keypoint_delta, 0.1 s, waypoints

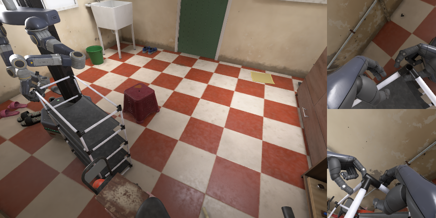R -845 697 882, 77 1 -64, -64 -1 -77, 30, tips 15 24 124, 24 70 126, 6 68 125, -10 41 63, -22 40 56. L -805 645 843, 29 88 38, 58 -48 66, 29, tips 15 -25 124, 24 -69 126, 6 -68 126, -10 -41 64, -22 -39 57. Base. Camera 1392, 1 67 74, 100 -1 0

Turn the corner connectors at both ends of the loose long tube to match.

R500500500502499503496498497t500501500i500500500m500501500r500500502l501500502 L500499499502497504497502498t500500500i500500500m500500500r500501502l500500502 B499500500
